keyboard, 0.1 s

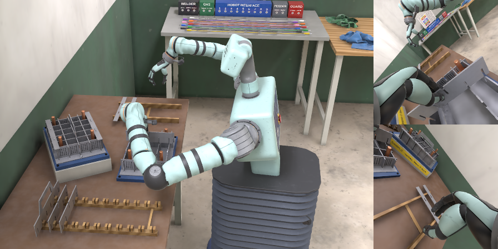R -131 935 1911, 0 100 0, -98 0 -21, 31, tips 13 17 104, 18 61 105, 3 61 105. L -169 989 1550, 10 99 11, -1 11 -99, 0, tips 13 -33 105, 18 -44 106, 4 -46 105. Base. Camera 1105, 0 52 85, 100 0 0

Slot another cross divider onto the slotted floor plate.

R> x1
